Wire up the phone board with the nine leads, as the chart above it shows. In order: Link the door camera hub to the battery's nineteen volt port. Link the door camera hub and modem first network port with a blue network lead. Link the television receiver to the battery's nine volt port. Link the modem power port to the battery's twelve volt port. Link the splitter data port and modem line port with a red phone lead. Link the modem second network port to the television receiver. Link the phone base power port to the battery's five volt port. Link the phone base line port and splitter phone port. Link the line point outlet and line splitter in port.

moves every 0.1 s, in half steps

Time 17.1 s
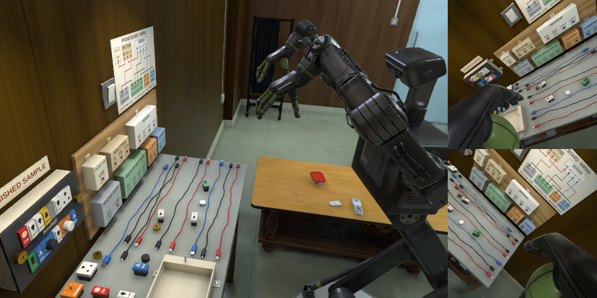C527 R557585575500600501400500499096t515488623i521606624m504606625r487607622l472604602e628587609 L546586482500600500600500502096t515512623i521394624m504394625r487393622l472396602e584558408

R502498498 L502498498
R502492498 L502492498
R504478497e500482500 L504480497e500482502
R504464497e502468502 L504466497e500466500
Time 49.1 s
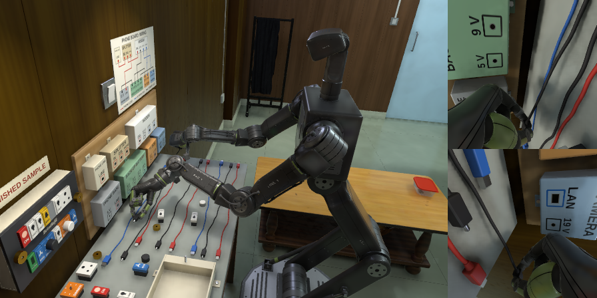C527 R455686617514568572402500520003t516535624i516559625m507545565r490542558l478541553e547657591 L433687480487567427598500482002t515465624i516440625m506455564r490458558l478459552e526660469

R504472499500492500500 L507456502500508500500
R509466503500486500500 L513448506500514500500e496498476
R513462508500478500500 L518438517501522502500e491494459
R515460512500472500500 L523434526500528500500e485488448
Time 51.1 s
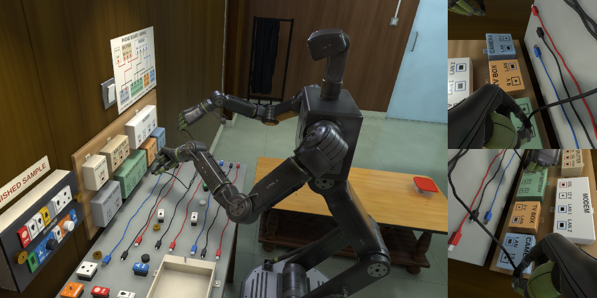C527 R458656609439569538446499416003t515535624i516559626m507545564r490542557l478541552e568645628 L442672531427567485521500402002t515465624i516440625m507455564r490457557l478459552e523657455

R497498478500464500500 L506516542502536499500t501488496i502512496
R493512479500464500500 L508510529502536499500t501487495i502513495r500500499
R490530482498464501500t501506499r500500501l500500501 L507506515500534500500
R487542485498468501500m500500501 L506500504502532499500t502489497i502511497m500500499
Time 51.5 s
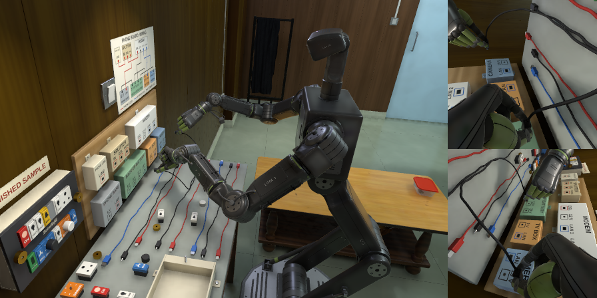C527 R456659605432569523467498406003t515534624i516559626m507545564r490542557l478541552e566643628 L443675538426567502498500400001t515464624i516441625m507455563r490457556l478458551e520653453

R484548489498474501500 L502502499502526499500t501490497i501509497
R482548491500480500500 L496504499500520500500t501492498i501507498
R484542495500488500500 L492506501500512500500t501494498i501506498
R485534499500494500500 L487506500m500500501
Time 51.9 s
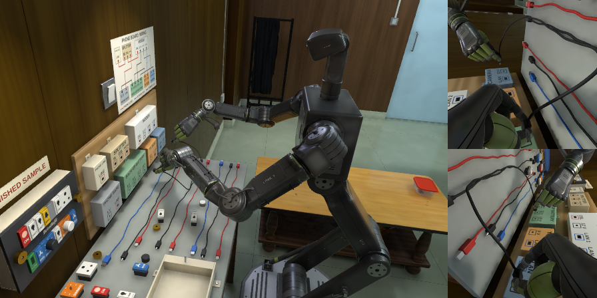C527 R451671603429570511482497402003t515534625i516559626m507545565r490542558l478541553e562646623 L441676539427567513483501402002t515465624i516440625m507455562r490457556l478458551e518649450

R489522499 L492506501r500500501l500500501
R496512499 L496502499
R499504498 L497500499
hold
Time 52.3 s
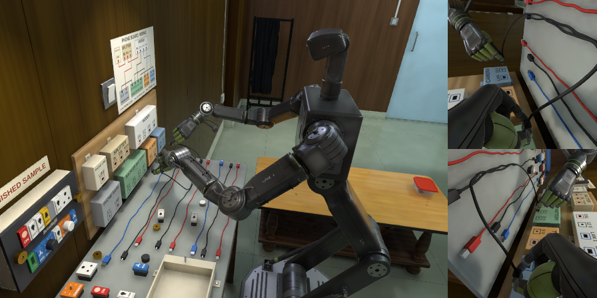C527 R450674603429570511483497402003t515534625i516559626m507545565r490542558l478541553e560647622 L440677539427567514483501402002t515465624i516440625m507455563r490457557l478458552e517649452

R501498497
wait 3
L503498497
R501496496 L503498495
hold
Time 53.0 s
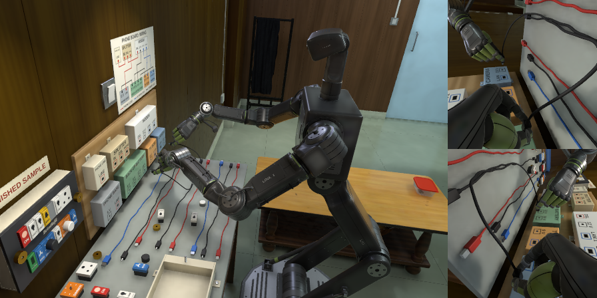C527 R450674603429570511482497402003t515534625i516559626m507545565r490542558l478541553e560647621 L440678539427567514483501402002t515465624i516440625m507455563r490457557l478458552e517649451

R503496497
hold
hold
Rt500507498i501494498
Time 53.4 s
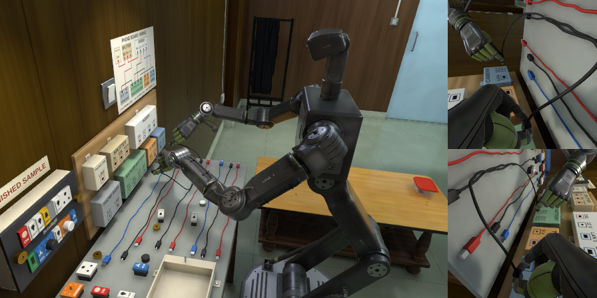C527 R450674603429570511482497402003t515534625i516559626m507545565r490542558l478541553e560647621 L440678539427567514483501402002t515465624i516440625m507455563r490457557l478458552e517649451

R499496498503500501500 L500496500
R494496500503502501500 L494494500502500499500
R489494499503502501500 L489494499503498497500
R487494500504504499500 L485494499503496497500
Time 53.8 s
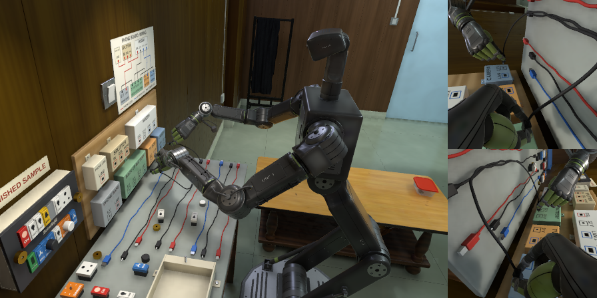C527 R448674604429569513481499402003t515535624i516559625m507545565r490542558l478541553e559646621 L438677539428568514484502401002t515465624i516440625m507455563r490457557l478458552e516648452

R487494500 L485494501
R488494502503504501500 L485494501501498497500
R492496501503502501500 L488494502501498497500t502493498m500500501
R493496498 L490496501
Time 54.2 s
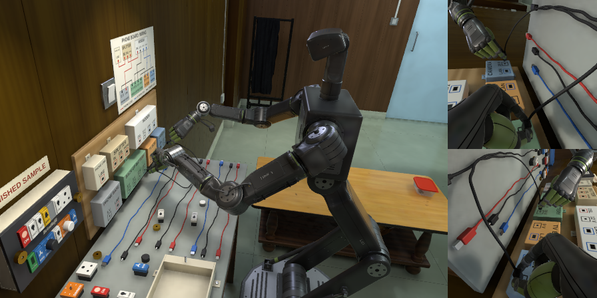C527 R445673604429569516479501402003t515535624i516559625m507545565r490542558l478541553e556645620 L435676540429569513485504401002t515465624i516440625m507455564r490457557l478458552e515646455

R493496498 L493498498
R494496500 L493498498
hold
Lt501494499i500505499
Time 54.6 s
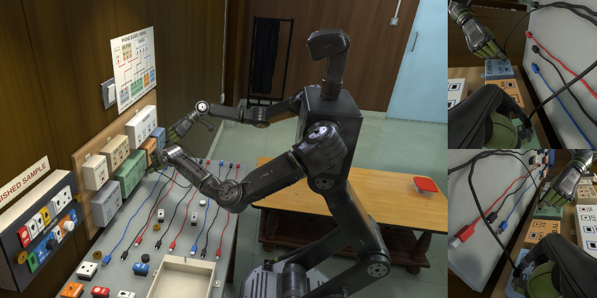C527 R444673604429569515479501402003t515535624i516559625m507545565r490542558l478541553e555645619 L434677540429569513485504401002t516465624i516440625m507455564r490457557l478458552e514646456

R499498498 Lt500493498i500506498
R499498498 Lt501491498i501508498
Lt501490497i502510497m500500499r500500499
Lt501489496i502511496l500500499
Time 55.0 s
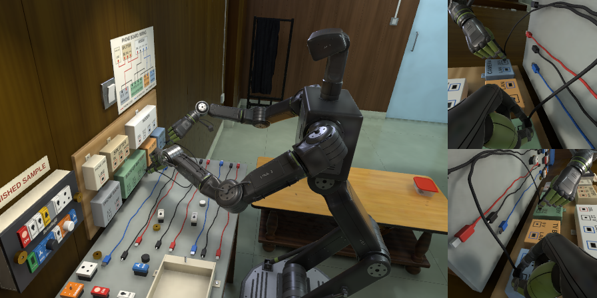C527 R444673604429569515479501402003t515535624i516559625m507545565r490542558l478541553e555645619 L434677540429569513485504401002t516464624i516440625m507455564r490457557l478458552e514646456

R502498499503500508500 L499498498503500509500t501487495i502513495
R504500499504500524500t501508498i501492498 L502498499506500523500
R506502498506500536500t501510497i501491497m500500499r500501499l501500499 L503502497505500534500t500487496
R503502497506500538500t501508498i501492498 L503502497506500538500
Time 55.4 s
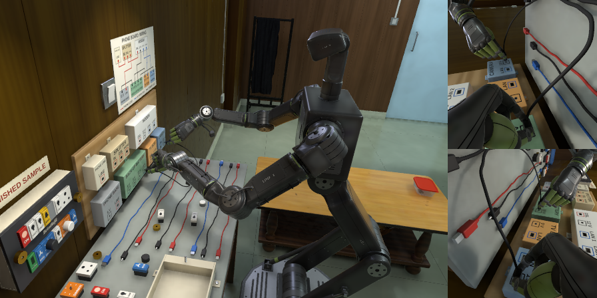C527 R444673604418554517480500402002t515535624i516559625m507545565r490543558l478541552e560649619 L434677540418555515484504401001t517464624i516441625m507455563r490457556l478458551e517650454

R503502497506500538500t501506498i501494498r500500499 L503502497507500540500
R503502497506500538500 L503502497507498540500
R501502497504500526500t500507498i501493498 L501502497504498526500
R500498500501502502500i501494498r500500501l500500501 L499498498501500502500
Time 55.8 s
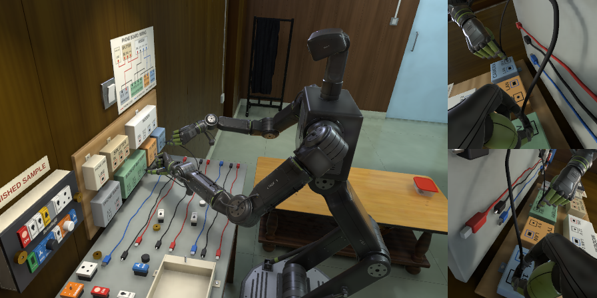C527 R444673604408535519480499402003t516535624i516559625m507545564r490542557l479541552e566657616 L434677540408536516484504401002t516465624i516441625m507455563r490457556l478458551e524657453

R498496501499502490500m500499501 L497496499499500492500t500488496i502511497
Ri501493498 L497498499500500494500t500486496i502512496
R499498498t500509498i501491498m500500499r500500499
Rt500510497i501490497l500500499 L499498498t500487496
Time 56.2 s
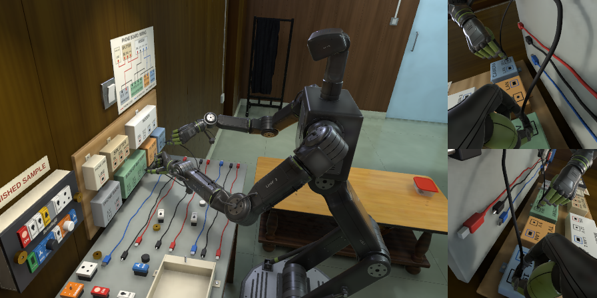C527 R444673604410540519479500402002t515535624i516560626m507544565r490542558l478541553e565655617 L433677540409539516484505401001t516464624i516441625m507455563r490457556l478458551e522655452

Rt501511496i502488496r500501498
Rt501513496i502487496m500500499
Rt501514495i502486495l500501499
hold
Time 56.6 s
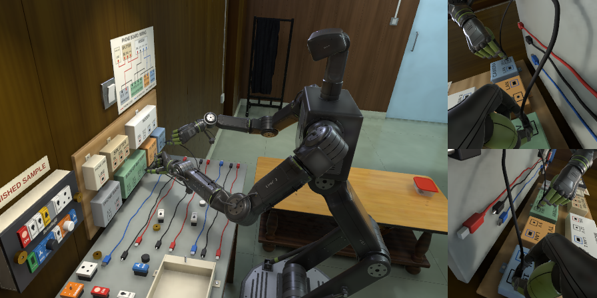C527 R444673604410540519479500402002t515535624i516559625m507545563r490543556l478542551e565655617 L433677540409539516484505401001t515464624i516441625m507455563r490457556l478458551e522655452

hold
hold
hold
hold
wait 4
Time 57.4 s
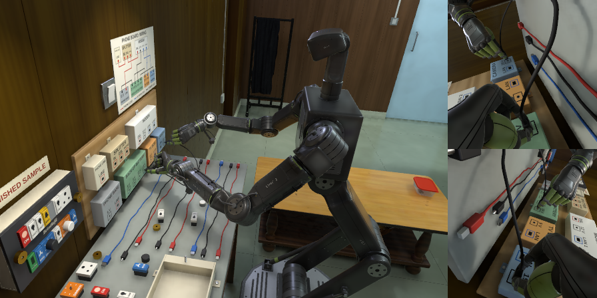C527 R444673604410540519479500402002t515535624i516559625m507545563r490543556l478542551e565655617 L433677540409539516484504401001t515464624i516441625m507455563r490457556l478458551e522655452

hold
hold
hold
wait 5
R500498500501500504500t502518494i503483494 L502500499501500502500t502483494i502516494
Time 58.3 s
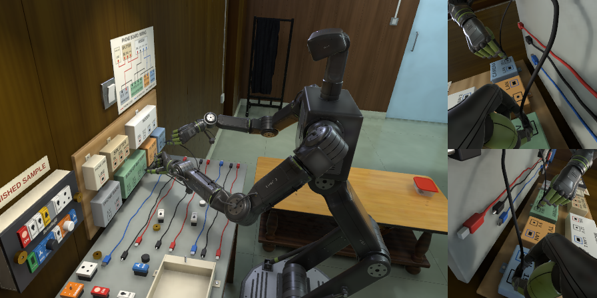C527 R444673604410540519479500402002t515535624i516559625m507545563r490543556l478542551e565655617 L433677540410539516484505401001t515464624i516441625m507455563r490457556l478458551e522655452

R500500500502500506500t504527488i505474488l501499500 L502500499502500506500t503473488i504525488l501500501
R499502498502500506500t504532484i506469484 L500502500501500508500t504469485i505530485l501500500
R497502499502498506500 L496502499500502506500t504468485i506530485
R494502500i506468484 L493502498t504469485
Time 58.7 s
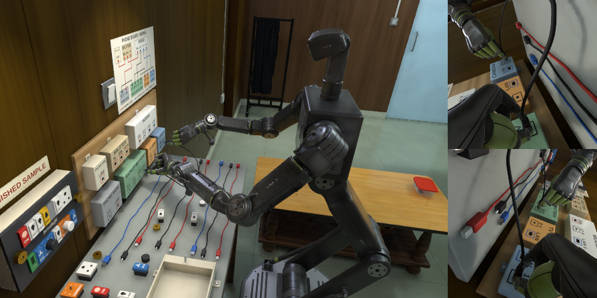C527 R444674604409536519480500402000t515537624i516559625m507545563r490543556l478541551e566657616 L433677540408535517483504401000t515463624i516441625m507455563r490457556l478458551e523656452

R490500501501498502500t505531485 L489500497500502500500
R486498503i506468483l500501500 L484500497500502500500
R483498506500498500500 L482500496500502500500
R484500508500498500500 L480502496500502500500
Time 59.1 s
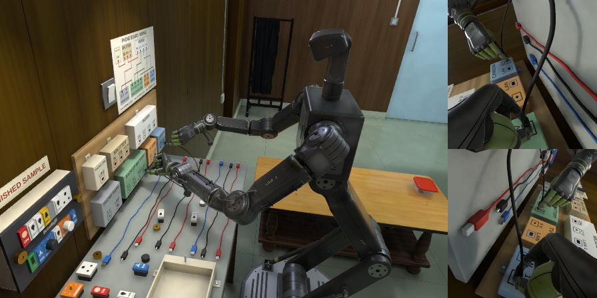C527 R443674604408536517482500402000t514537623i516559625m507545563r490543556l478542551e563656614 L432678540408535519481505402000t516463624i516441625m507455563r490457556l478458551e520652451

R485500507501498502500 L478502497500502500500
R487500506500498500500 L475500496501502502500
R485500507500498500500 L473500494
L473500494
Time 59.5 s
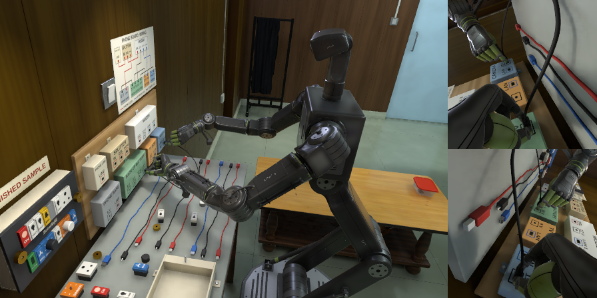C527 R442674605408536515484500401000t514537623i516559625m507545563r490543556l478542551e561656613 L432678540409535522479505402000t516462624i516441625m507455563r490457556l478458551e517648450

R485500507
hold
hold
R489500506t506525489i505473487 L480500496t502475489i505526489m500500499
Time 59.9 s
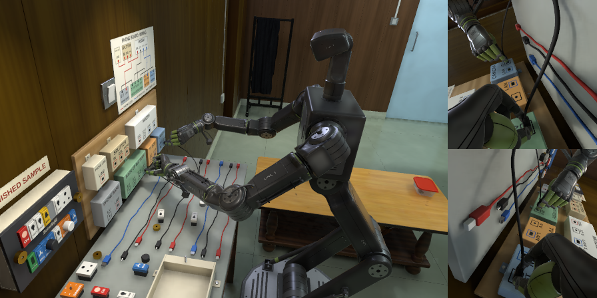C527 R442674605408536514485500401000t514537623i516559625m507545563r490543556l478542551e561655613 L431678540409535522479505402000t517462624i516440625m507455563r490457556l478458551e516647450

R491500505t505522491i504476490 L484498497t501479491i504522491
R493500504t505519493i504479492 L487498498t501481493i504519493
R497500503t504517494i503481493 L491498499t501483494i503518494
R498500501t503515495i500482493 L496498499t500485494i502516494
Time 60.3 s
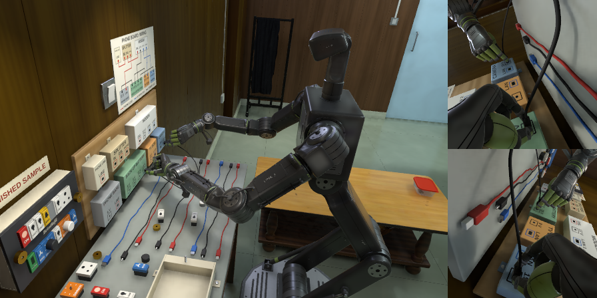C527 R442674605408535515484500401000t516537624i520560626m507545563r490543556l478542551e562656614 L432678540409535521479505402000t517463624i517440625m507455562r490457556l478458551e518649450

R500502500t502511497i497485495 L496500499t500489496i501512496
Rt502504499i501495499 L496498499500500500500t500496499i501504499
Rt501500500i503501500 Lt501501500i501499500
Rt501498500i502503500 Lt500502500i500497500
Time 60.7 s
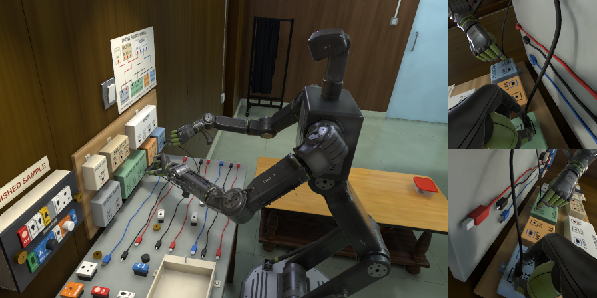C527 R442674605408535515484500401002t515536624i519561626m507545563r490543556l478542551e562656614 L432678540409535521479505402002t517464624i517439625m507455562r490457556l478458551e518650450

Rt501495500i501504500 Lt500504500i500495500
Rt500487500i499510499m500499505r500498503l501498502 Lt499513500i499489500m500501505r500501502l500502504
Ri497509499m500500506r500499503l500499503 Lt499511500i499492500m500501506r500502507l500501503
Rt499493500i496505499m499500506r500498507l500499504 Li499496500m500500506r500502506l500502506
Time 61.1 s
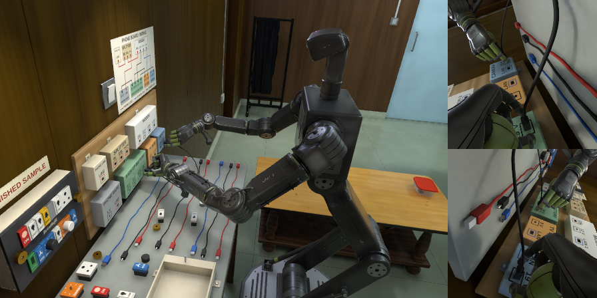C527 R441674605408535515484500401018t515524624i518571625m507544568r490542559l478541553e562656614 L431678540409535521479505402018t516476624i516429625m507456567r490459561l478460554e518650450

Rm499500506r500500504l500499503 Lt499502500i498500500m499500506r500501503
Ri498499500r500500504l501497504 Li499501500m499500506r500500502l500500503
Rm500500504r500500502l501498503 Lr500500502l501500502
Rm500500502 Lm500500502
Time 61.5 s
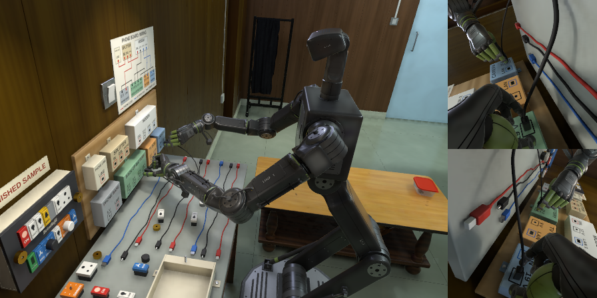C527 R441674605408535515484500401019t515524624i516571625m506544574r490541564l479538558e563656614 L431678540409535521479505402019t515477624i515429626m506456573r490460564l479461558e518650450

Rr500500502l500500501 Lm500500501r500500502
Rr500499502l500500501 Lr500500502l500500501
hold
Rl500501501 L506498498
L512498498497500499500t500495499i500505499m500500499r500500499
L516498499497498497500t500497500i500503500m500500501r499500500
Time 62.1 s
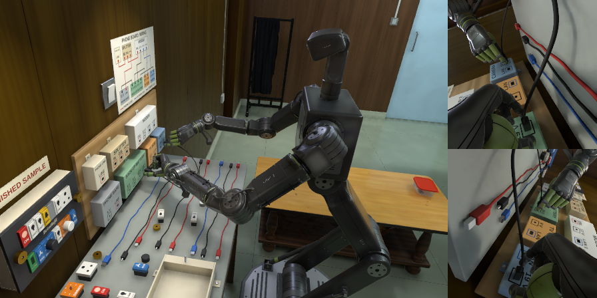C527 R441674605408535515484500401019t515524624i516571625m506544574r490540566l479539559e563656614 L432678540409535521479504402017t515476624i515430625m506457574r490460566l479461559e519651450

L518498498499496496500t500497500i500504500m501500500
L520498497499496498500t500500501i500501501m500500501r500500501
L520498497497496499500t500498500i500504499r501500500
L518498496497496499500t500501500i499500500
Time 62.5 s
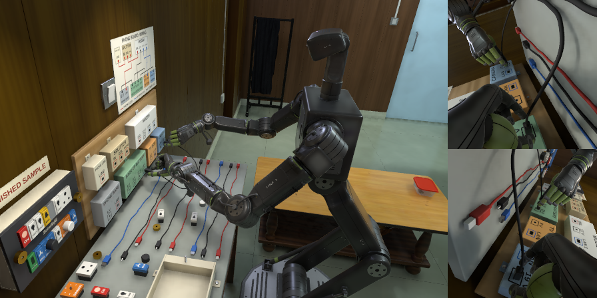C527 R441674605408535515484500401019t515524624i516571625m506544574r490540566l478539559e563656614 L435678540409538518482503402013t515473624i516434626m506457574r490460566l479461559e523656451

L511498496
Lt500501500
Li500499500r499500500
Lt500496500i501506500
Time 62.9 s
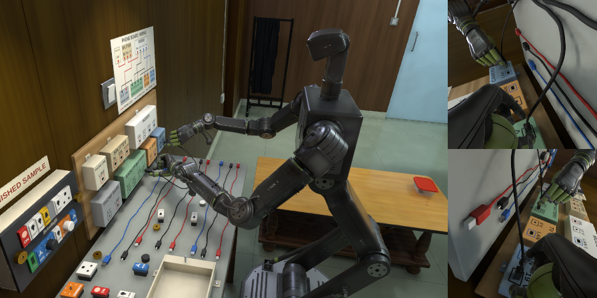C527 R441674605408535515484500401019t515524624i516571625m506544574r490540566l478539559e562656614 L437678539409538517483503401014t515474624i515433626m506457574r490460566l479461559e525658451

hold
Lt500496500
Lt500496500i500506500
Li500505500
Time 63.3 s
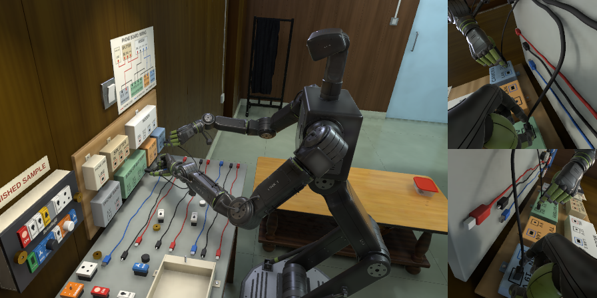C527 R441674605408535515484500401019t515524624i516571625m506544574r490540566l478539559e562656614 L437678540409538517483503401005t515469624i516441626m506457574r490460566l479461559e525658451

Lt500497500i501506500
Lt500496500i501506500
Li501506499
Lt499496500
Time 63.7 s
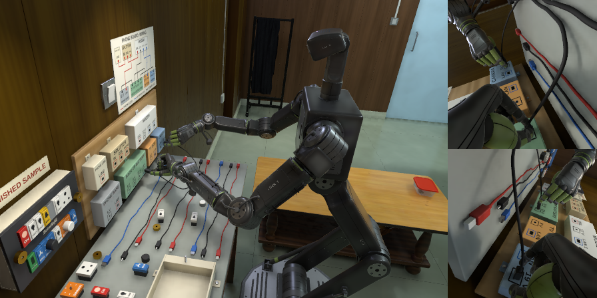C527 R442674605408535515484500401019t515524624i516571625m506544574r490540566l478539559e563656614 L437678540409538517483503401000t515465624i517447626m506457574r490460566l479461559e525658451

Lt500498500i500501499
Lt500496499i500506498
Lt501492498i502511497m500500497r500500498l500500498
Lt501489496i502514495r500500497l501500497
L499496498i502514495m500500497
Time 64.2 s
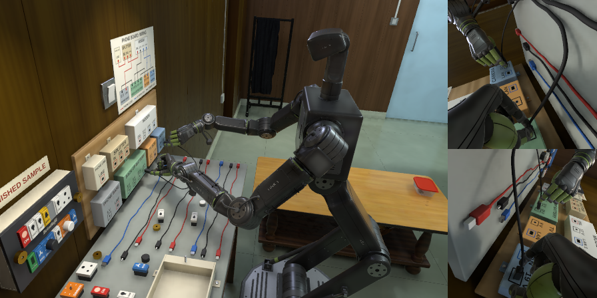C527 R442674605408535515484500401019t515524624i516571625m506544574r490540566l478539559e562656614 L437678540409538517483503401000t515464624i517448626m506457572r490460564l479461558e525658451

L497496497t501490497i502511496m500500497r500500497l501499497
L494494496t501491498i502510497m500500497r500500497
L494492496500500500500t501490497i502511496m500500497l500500498
L492492496t501488496i502512495m500500497r500499497l500500498
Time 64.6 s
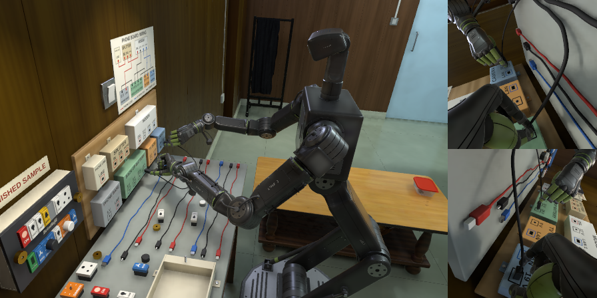C527 R442674605408535515484500401019t515524624i516571625m506544574r490540566l478539559e562656614 L437678539409539517483503402000t516465625i517450625m506457568r490460561l479460555e524657451

L492492496t501485496i502513495m500500497l500500498
Lm500500497r500499497l500499498
Lt500488497i500507497m500499498r500499498l500499498
Lr500499499l500499500
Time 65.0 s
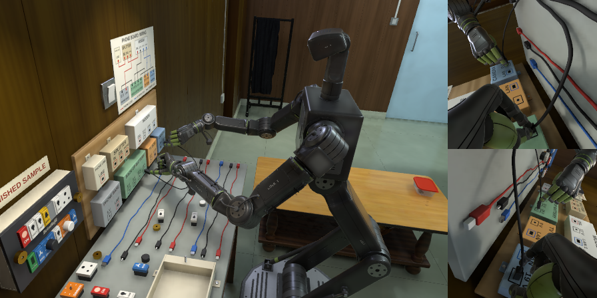C527 R442674605408535515484500401019t515524624i516571625m506544574r490540566l478539559e562656614 L436677539409539517483503401000t515463625i519455624m506456565r490459558l478459552e524657451

Lt501489497i500506497m500499500
L496496499t502487496i501507497
Lt502490497i500504498
L494498502t502489497m500500502r500500501l501501501
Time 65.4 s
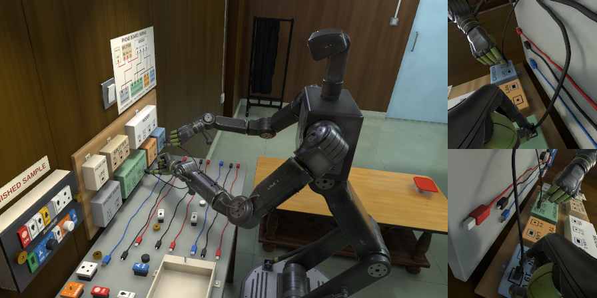C527 R442674605408535515484500401019t515524624i516571625m506544574r490540566l478539559e562656614 L436677539409539517483502401000t513465625i518456623m506455565r490458558l478459553e524657451

L493498504r500500502
L490498501m500501502l501501501
L485496501
L481496500m500500501r500500501l500500501
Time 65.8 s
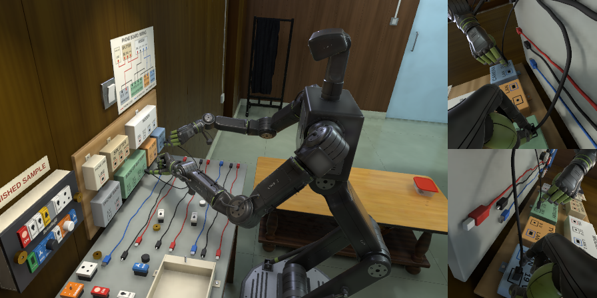C527 R442674605408535515484500401019t515524624i516571625m506544574r490540566l478539559e562656614 L436677539409539517483503401000t513466625i518458622m506456567r490458559l479460554e523656451

L478498499i500502499
L474498498
L472498497
hold
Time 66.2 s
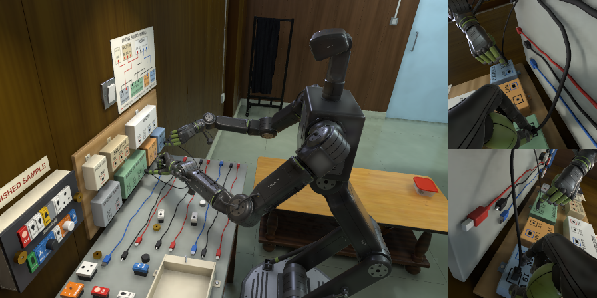C527 R442673605408535515484500401019t515524624i516571625m506544574r490540566l478539559e562656614 L436677539410539517483503402000t513467625i518459622m506456568r490458560l478460555e522655451

hold
hold
L477500501
L480500504
hold
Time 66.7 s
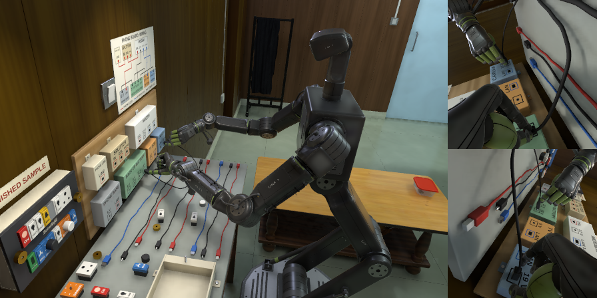C527 R442674605408535515484500401019t515524624i516571625m506544574r490540566l478539559e562656614 L436677539409539516483503401000t513467625i518459622m506456568r490458560l478460555e523656451

L478500505
L474500504
L469500502
L465500501
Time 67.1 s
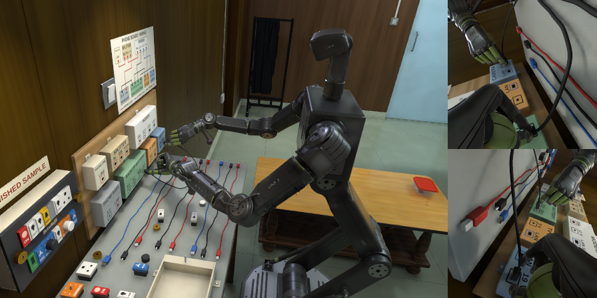C527 R442673604408535515484500401019t515524624i516571625m506544574r490540566l478539559e562656614 L436677539409539516483503401000t513468625i519460621m506456568r490458560l478460555e522655452

L462500500
hold
hold
L469500502
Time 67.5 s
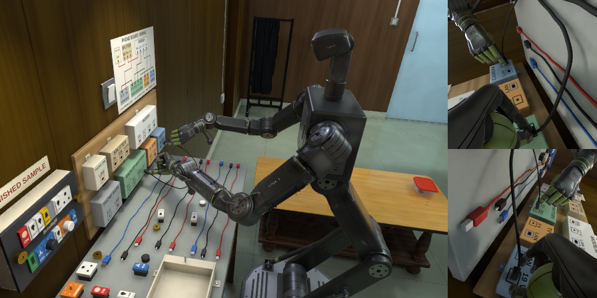C527 R443673605408535515484500401019t515524624i516571625m506544574r490540566l478539559e562656614 L436677539410539516483503401000t513468625i519461621m506456568r490458560l478460555e522655452

L477500499
L483500499
L487498500
L494498500
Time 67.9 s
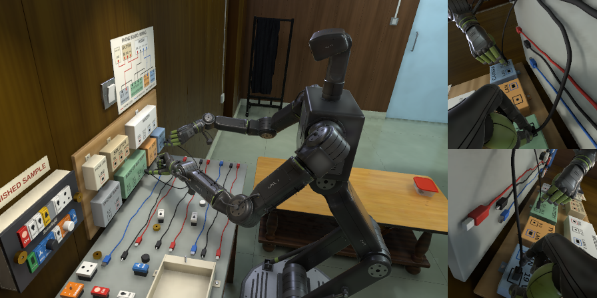C527 R442674605408535515484500401019t515524624i516571625m506544574r490540566l478539559e562656614 L436677539409539516483503401000t513468625i519460622m506456568r490458560l478460555e523656451

L496496501
L496496501t503492498i499494502m500501502r500501501l501501501
Lt502502499i497480504m500501504r500500502l501501503
Lt503509499i497473504m500500506r500500502l500501504
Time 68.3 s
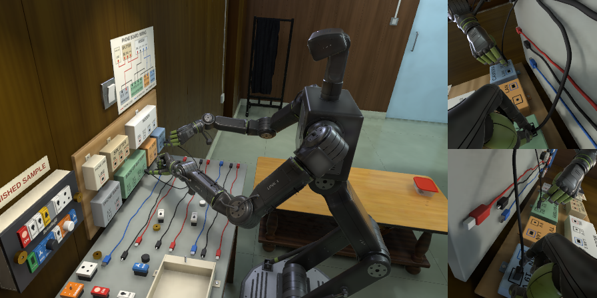C527 R441674605408535515484500401019t515524624i516571625m506544574r490540566l478539559e562656614 L436677539409539516483502401000t513467625i518458622m506456569r490459561l479460555e524657451

Lt502510499i497470502r500500502l500501504
Lt501511500i498479500r500500502l500500502
Lt501508500i499493500m500500501r500500502
Li500500501r500500502
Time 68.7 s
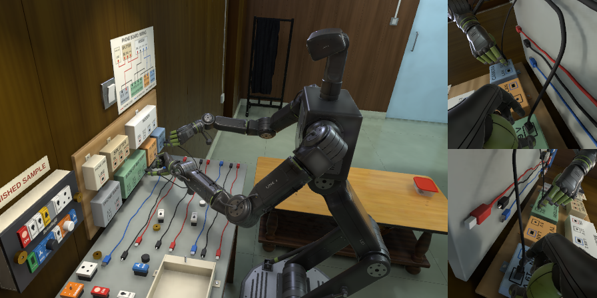C527 R441674605408535515484500401019t515524624i516571625m506544574r490540566l478539559e562656614 L435677540409539517483502401021t515478624i515427625m506456574r490459564l479461559e523656451

Lt500499500i500502500
Li500502500r500501501
Lr500501501
hold
hold
